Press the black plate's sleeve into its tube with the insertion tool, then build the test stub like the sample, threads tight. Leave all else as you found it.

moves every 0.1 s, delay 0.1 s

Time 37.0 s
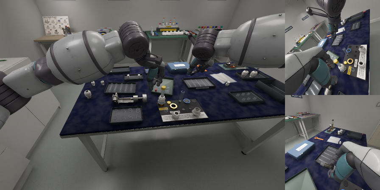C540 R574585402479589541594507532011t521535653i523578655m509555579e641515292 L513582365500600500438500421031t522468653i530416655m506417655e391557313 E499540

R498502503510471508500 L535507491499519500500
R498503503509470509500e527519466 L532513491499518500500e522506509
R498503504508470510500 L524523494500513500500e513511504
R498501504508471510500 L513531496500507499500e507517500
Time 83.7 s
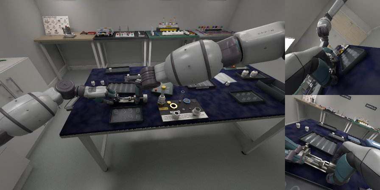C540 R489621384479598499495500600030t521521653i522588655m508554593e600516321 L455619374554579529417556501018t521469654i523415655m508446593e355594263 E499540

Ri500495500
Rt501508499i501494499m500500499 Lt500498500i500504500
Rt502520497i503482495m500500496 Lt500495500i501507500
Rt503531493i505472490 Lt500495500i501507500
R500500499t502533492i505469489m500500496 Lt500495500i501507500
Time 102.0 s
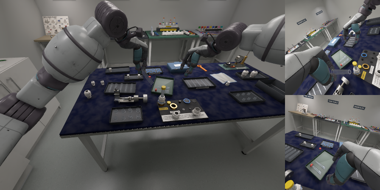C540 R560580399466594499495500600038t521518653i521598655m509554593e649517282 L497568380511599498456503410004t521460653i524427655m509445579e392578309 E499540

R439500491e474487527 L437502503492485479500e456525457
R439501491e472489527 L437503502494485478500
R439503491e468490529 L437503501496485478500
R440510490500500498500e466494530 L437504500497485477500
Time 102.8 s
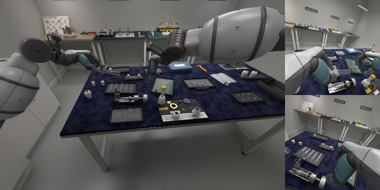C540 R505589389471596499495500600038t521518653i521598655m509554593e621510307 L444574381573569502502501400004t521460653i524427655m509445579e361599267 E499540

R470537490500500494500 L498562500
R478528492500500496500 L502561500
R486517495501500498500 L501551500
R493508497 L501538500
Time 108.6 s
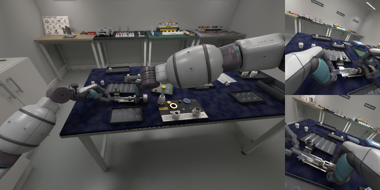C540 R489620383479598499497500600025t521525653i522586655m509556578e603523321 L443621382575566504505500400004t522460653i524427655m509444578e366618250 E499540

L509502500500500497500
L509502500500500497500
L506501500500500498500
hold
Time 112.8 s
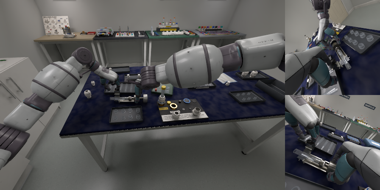C540 R489620383479598499497500600025t521526653i522586655m509556578e603523321 L449613397500598521400500496018t521469653i523416654m509445593e381594293 E499540

L501491479
L500496479
L501500477
L506502471501501499500
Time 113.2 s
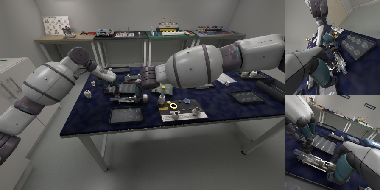C540 R489621384479598499497500600025t521526653i522586655m509556578e603523321 L449610388499598521400500496018t521469653i523415654m509445593e375594288 E499540

L511503465502503498500
L514508463503503497500
L514512468503503497500
L509514486
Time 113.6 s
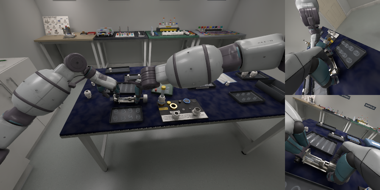C540 R489621383479598499496500600025t521526653i522586655m509556578e603523321 L454611374502597525400502499018t521469653i523415654m509445593e369599279 E499540

L503514503500501499500
L501510507
hold
hold
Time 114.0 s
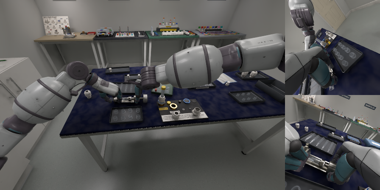C540 R489621383479598499496500600025t521525653i522585655m509556578e603523321 L456616372504596526400504501018t521469653i523415654m509445593e369602276 E499540

hold
L499504502
L499507504500499500500
L499507504
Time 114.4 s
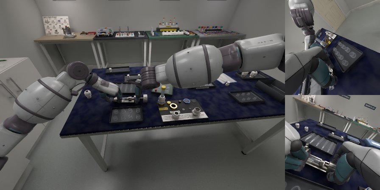C540 R489621384479598499496500600025t521525653i522585655m509556578e603523321 L456617372504596526400504501018t521469653i523415654m509445593e370602276 E499540

L500505505
hold
L500501501
hold
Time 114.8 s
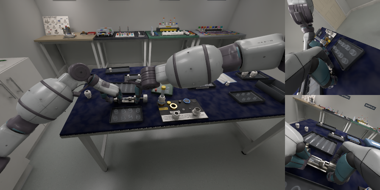C540 R489621383479598499496500600025t521525653i522585655m509556578e603523321 L456619374504597526400504500018t521469653i523415654m509445593e370603277 E499540

hold
Lt500498500i500502500
Lt500497500i500504500
Lt500497500
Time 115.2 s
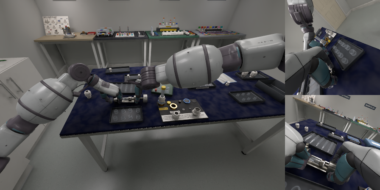C540 R489621383479598499496500600025t521525653i522585655m509556578e603523321 L456619374504596526400504500018t521469653i523416654m509445593e370603276 E499540

Lt500497500i501504500
Lt500497500i501504500
hold
Lt500497500i500504500
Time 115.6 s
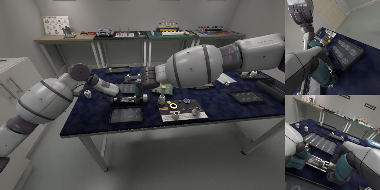C540 R489621383479598499496500600025t521525653i522585655m509556578e603523321 L456619374504596526400504500011t522465653i524421655m509445593e370603276 E499540

Li499499500
Lt500497501
Lt500497501
Lt500496500
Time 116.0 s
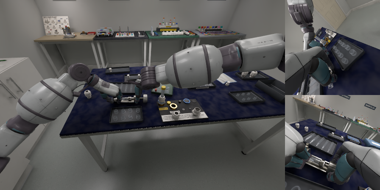C540 R489621383479598499496500600025t521525653i522585655m509556578e603523321 L456619374504596526400504500008t522462653i523421655m509445593e370603276 E499540

hold
Lt500493498i501507499m500500499
Lt500489497i502511497m500501496
L499500500500500494500
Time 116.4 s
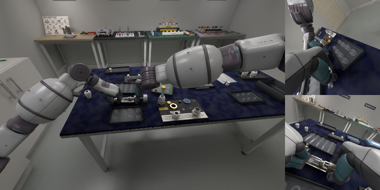C540 R489621383479598499496500600025t521525653i522585655m509556578e603523321 L456619374504596526400504500005t522459653i523421655m509445593e370603276 E499540

L497501500501500483500t500490497i502511497m500500496
L495502500501501476500t500488496i502512496m500500496
L494502500501501474500t500485496i502514496m500500496e500525473
L495503500501500473500t500484495i502517495m500500496e505527474
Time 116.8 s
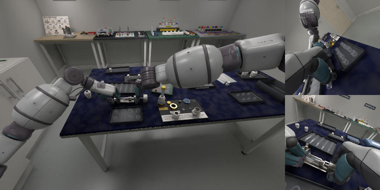C540 R490621384479598499497500600025t521525653i522585655m509556578e603523321 L456620374524593527403524500002t523456653i524423654m509446588e370609270 E499540

L496503500501500473500t501482494i503520494m500500496
L497503500501500479500t501480493i504522492m500500496
L499502500501500490500m500500496
hold
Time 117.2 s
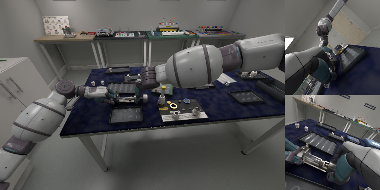C540 R490621383479598499497500600025t521525653i522585655m509556578e604523321 L455620374555578529418557501001t523456653i524423655m509446582e373620260 E499540

Lm500499498
L500500500
Lt500490497i501511497
Lt500501500i500501500m500501501
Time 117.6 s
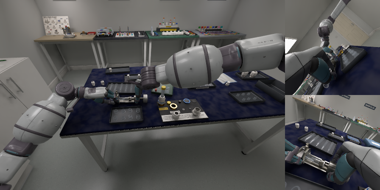C540 R489621383479598499497500600025t521525653i522585655m509556578e603523321 L455620374557577529419559501001t523456653i524424655m509445579e374621260 E499540

Li500499500
hold
Lt500500499i500499500
hold
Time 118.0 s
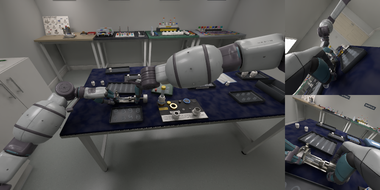C540 R489621384479598499497500600025t521525653i522585655m509556578e603523321 L455620374557577529419559501004t523458653i524422655m509446580e374621260 E499540

Lt500503500i500496500
Lt500504500
Li500498499
Lt500501500i500501500
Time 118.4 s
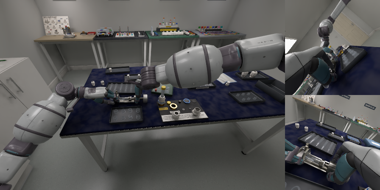C540 R489621384479598499497500600025t521525653i522585655m509556578e603523321 L455620374557577529419559501008t523461653i524419655m509446580e374621260 E499540

L501499500499500506500t500502500m500500504
L503498500499500516500t499502500i499500500m500500507
L505497500499500523500t499502501m500500508
L505497500499500526500t499502501m500500506
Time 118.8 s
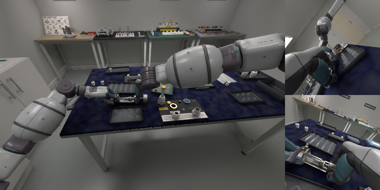C540 R489621383479598499496500600025t521525653i522585655m509556578e603523321 L455620374548583528413550501010t523463653i524419655m509446584e372617262 E499540

L505497500499500527500m500500506
L504498500499500527500m500500503
L503499500499500520500m500499503
L502499500500500509500
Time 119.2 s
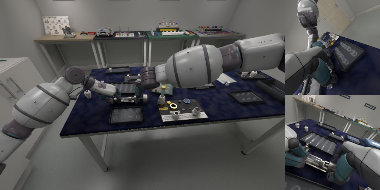C540 R489621383479598499496500600025t521525653i522585655m509556578e603523321 L456620374517595527401517500012t522465654i523419654m509446591e369604274 E499540

hold
Rt506533491i505469489 L499500500
hold
Lt500495500i500502501
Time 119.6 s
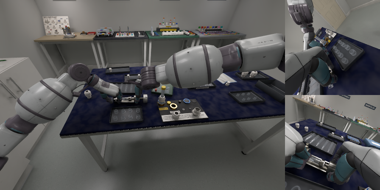C540 R489621383479598499496500600025t521525653i522585655m509556578e603523321 L456619374504596526400504500013t522466654i523419654m509445593e370602276 E499540

Lt500494500i501503501
Lt500494500i501505500
Lt500494500i501507500
Lt500495500i500502500
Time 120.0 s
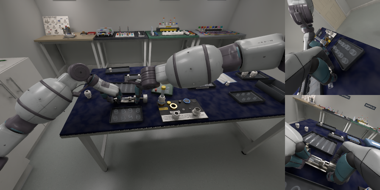C540 R489621384479598499496500600025t522525653i522585655m509556578e603523321 L456619374504596526400504500008t522461654i524421655m509445593e369602276 E499540

Lt500495498i501506498m500500499
Lt500487495i502514495m500500496
Lt502479492i504523492
L499501500500500494500t502478492i504523491m500500496
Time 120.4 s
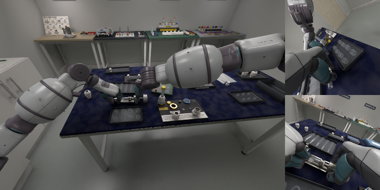C540 R489621383479598499496500600025t522525653i522585654m509556578e603523321 L456619374504596526400504500002t522457653i524424655m509445591e369602276 E499540

L497501499500500484500i504523491m500500496
L495501499501500476500m500500496
L494502500501500474500m500500496
L495502500501500473500m500500496
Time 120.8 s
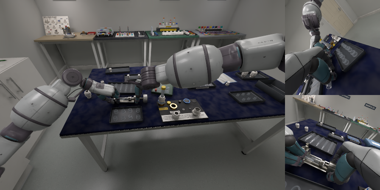C540 R489621383479598499496500600025t522525653i522585654m509556578e604523321 L456620374528592527404529500001t522456653i524424655m509445586e369608270 E499540

L496502500501501473500e511530477
L497502500501500479500m500500496e511523484
L498501500501500490500
hold
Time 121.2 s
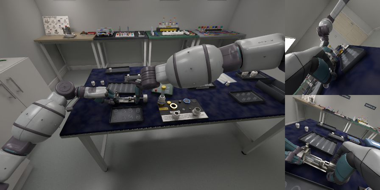C540 R489621383479598499496500600025t522525653i522585654m509556578e604523321 L455620374556578529419559501002t523457653i524424655m509445581e372619260 E499540

L501499500t501479493m500499498
hold
hold
hold
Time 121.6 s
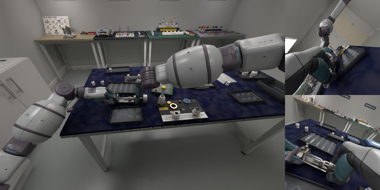C540 R489621383479598499496500600025t522525653i522585654m509556578e603523321 L455620374557577529419559501002t523457653i524425655m509444579e373620260 E499540

L501499500
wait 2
Lt500489497i501511497
Lt500499500i500500501
Lt500501500i500499500
hold
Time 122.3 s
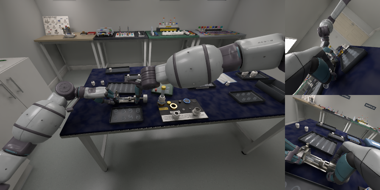C540 R489621383479598499496500600025t522525653i522585654m509556578e603523321 L455620374557577529419559501005t522459653i524424655m509444578e373620260 E499540

Lt500500499i500499499
hold
Lt500503500i500496500
hold
Lt500503500i500498500
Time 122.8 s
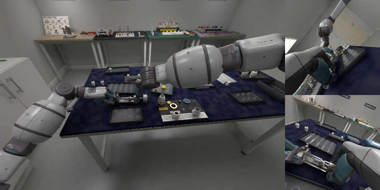C540 R489621383479598499496500600025t522525653i522585654m509556578e603523321 L455620374557577529419559501008t522461653i524422654m509444578e373620260 E499540

Lt500502500m500500502
L501499500500500506500t500502500m500501507
L503498500499500516500i499499500m500502509
L504496500499500523500t499501500m500502509
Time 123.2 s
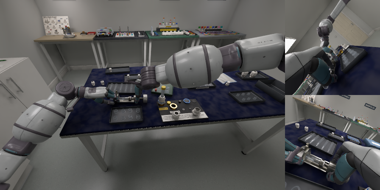C540 R489621384479598499496500600025t522525653i522585654m509556578e603523321 L456620374554579529417556501011t522464653i524420654m509444581e372619261 E499540

L505497500499500526500m500500507
L505498499499500527500m500500503
L504498500499500526500m499500503
L503498500499500520500m499500502
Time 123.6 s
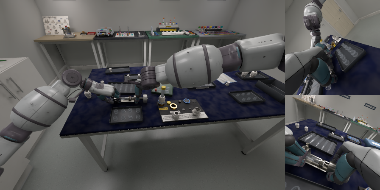C540 R489621384479598499496500600025t522525653i522585654m509556578e603523321 L456620374526593527404527501012t522465653i523419654m509446591e368606271 E499540

L502498500500500510500
Rt503533491
L499500500
hold
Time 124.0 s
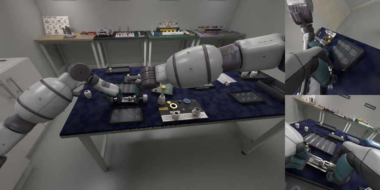C540 R489621384479598499496500600025t522525653i522585654m509556578e603523321 L456619374503596526400504500012t521465653i523419654m508446593e369601277 E499540

hold
hold
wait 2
Lt500497500i500502500
Lt500495500i500503500
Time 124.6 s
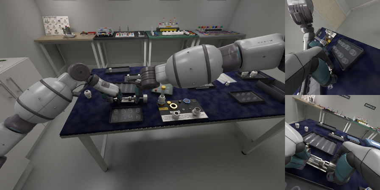C540 R489621383479598499497500600025t522525653i522585654m509556578e603523321 L456619374504596526400504500012t521465653i523419654m508446593e369601277 E499540

Li500504500
Lt500496500i501504500
Lt500496500i501504500
Lt500496500i500499500
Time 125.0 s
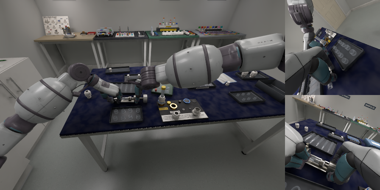C540 R489621383479598499497500600025t522525653i522585654m509556578e603523321 L456619374504596526400504500005t522460653i524423655m508446593e369601277 E499540

Lt500496499i500504499
Lt501488496i502513496m500500497
Lt502480493i503521493m501501496
Lt502479492i504522492m501500496
L499501500500500496500t502478492i504522492m500500496
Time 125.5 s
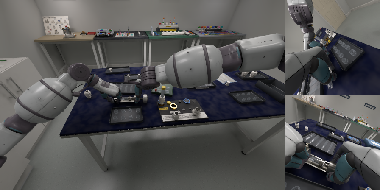C540 R489621383479598499497500600025t522525653i522585654m509556578e603523321 L456619374504596526400504500002t522457653i524424654m509446590e369601277 E499540

L497501500500500488500m500500496
L496502500500500483500m500500496
L496502500501500482500t502479493m500500496
L497502500501500481500
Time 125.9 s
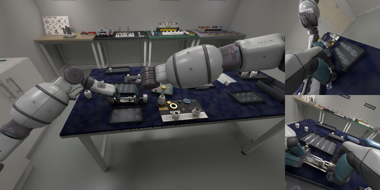C540 R489621383479598499497500600025t522525653i522585654m509556578e603523321 L456619374521594527402522500001t522456652i525424655m509446585e368605272 E499540

L497501500501500481500m500500496e502519482
L498501500501500485500
hold
Lt504481493i503524491m500499498
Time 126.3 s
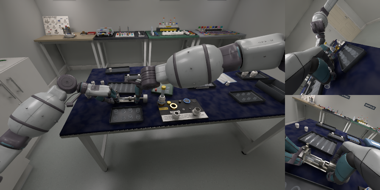C540 R490621383479598499497500600025t522525653i522585654m509556578e604523321 L455619374542586528410543500000t521455652i525423655m509446580e369612264 E499540

hold
L501501500
Lt502490497i501512496
Lt499500500i500499500m500501501
Lt500501500
Li500499500
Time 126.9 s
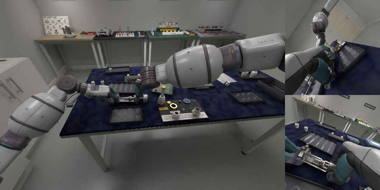C540 R490621384479598499497500600025t522525653i522585654m509556578e603523321 L455619374542586529410544500003t520457652i525422655m509446579e369613264 E499540

Lt501500500
Lt501500500i500499500
Lt501505500i500495500m500500501
Lt501510500i499493499m500500506
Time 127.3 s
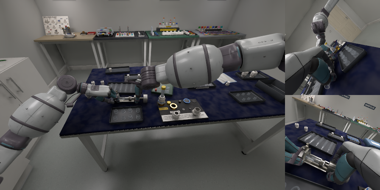C540 R490621384479598499497500600025t522525653i522585654m509556578e603523321 L455619374542586529410544501005t521459652i525421655m509446580e369613264 E499540

Lt501511501i498495500m500500507
Lt500506501m500500508
Li499500500m500500507
hold
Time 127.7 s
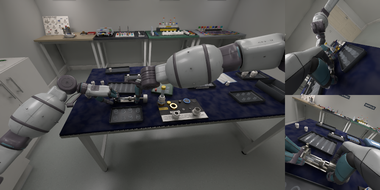C540 R489621383479598499497500600025t522525653i522585654m509556578e603523321 L455620374542586528410544501018t521469653i523415655m509446588e369613264 E499540

L497496496500500499500t500499500
L493489489500500497500m500499502
L490481490498500502500
L491476501494500512500
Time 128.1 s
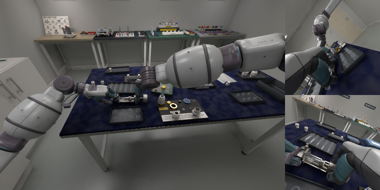C540 R490621383479598499497500600025t522525653i522585654m509556578e603523321 L454617371544585528411545500017t521468653i523416655m509446592e367613262 E499540

L494476512491500519500
L498482518490500522500
L499491521493499518500
L499500521496499510500
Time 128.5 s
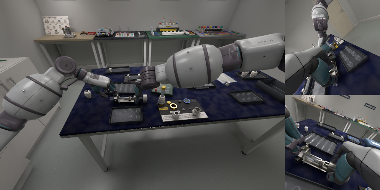C540 R489621383479598499497500600025t522525653i522585654m509556578e603523321 L450608376519597517402520496017t521468653i523416655m509445593e366600275 E499540

L499504519
L499501519500500501500
L500501519e508494512
L500504518
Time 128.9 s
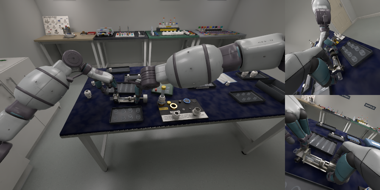C540 R489621383479598499497500600025t522525653i522585654m509556578e603523321 L450609383513598514401514495017t521468653i523416655m509445593e372596284 E499540

L499510514
L499514509
L500516505
L499518502i499500501
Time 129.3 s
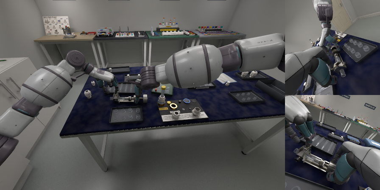C540 R489621384479598499497500600025t522525653i522585654m509556578e603523321 L449611389514598514401515495017t521468653i523416654m509445593e375595288 E499540

L499521500
L499524499
L500526499
hold
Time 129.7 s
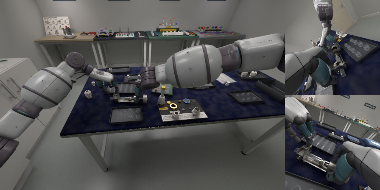C540 R489621384479598499497501600025t523525653i522586655m509556578e603523322 L449612391516597516402517495018t521468653i522415655m509445593e375596288 E499540

hold
Rt500517497i502483496 L501515499
R499499502t500501500i500499500 L501505497499501505500
R500491502t500499500i500501500 L501496487503500506500i500502500
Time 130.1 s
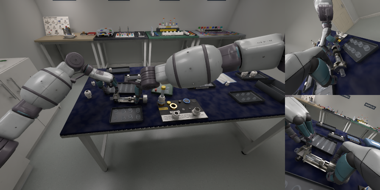C540 R489621384479598499497501600026t523525653i522586655m509556578e603523321 L449612390517597516402518495017t521468653i522415655m509445593e375597287 E499540

R502482501501500499500i500501500 L500490475507499507500
R510475499507500496500i500501500e505483494 L500495472508500506500
R519477497513501492500t500499500i499503500m500500501e509482492 L500504477507500504500
R525489497516501490500t499497500i499507500m500499507e510491493 L500513488i500499500
